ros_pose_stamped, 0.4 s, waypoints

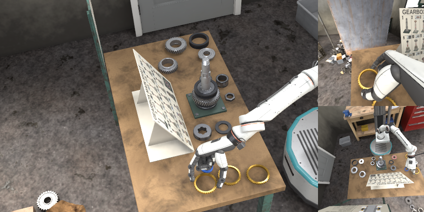R 874 385 44, 26 50 -83, 89 -46 0, 57, tips 21 13 177, 21 119 178, 9 64 89, -15 60 80, -31 59 72. Camera 1065 1255 1510, -4 -66 -75, -98 15 -9
pose: {position: {x: 0.8737, y: 0.3851, z: 0.0439}, orientation: {x: -0.817, y: -0.496, z: -0.250, w: 0.154}}
gripper: {position: 0.0574}
thumb: {thumb_x: 0.0213, thumb_y: 0.0129, thumb_z: 0.1768}
index: {index_x: 0.0211, index_y: 0.1186, index_z: 0.1780}
middle: {middle_x: 0.0089, middle_y: 0.0644, middle_z: 0.0894}
ring: {ring_x: -0.0146, ring_y: 0.0602, ring_z: 0.0798}
little: {little_x: -0.0311, little_y: 0.0592, little_z: 0.0725}

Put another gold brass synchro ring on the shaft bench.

pose: {position: {x: 0.8750, y: 0.3853, z: 0.0208}, orientation: {x: -0.814, y: -0.498, z: -0.255, w: 0.155}}
gripper: {position: 0.0415}
thumb: {thumb_x: 0.0224, thumb_y: 0.0317, thumb_z: 0.1758}
index: {index_x: 0.0228, index_y: 0.1004, index_z: 0.1770}
middle: {middle_x: 0.0089, middle_y: 0.0639, middle_z: 0.0896}
ring: {ring_x: -0.0149, ring_y: 0.0607, ring_z: 0.0794}
little: {little_x: -0.0300, little_y: 0.0584, little_z: 0.0731}
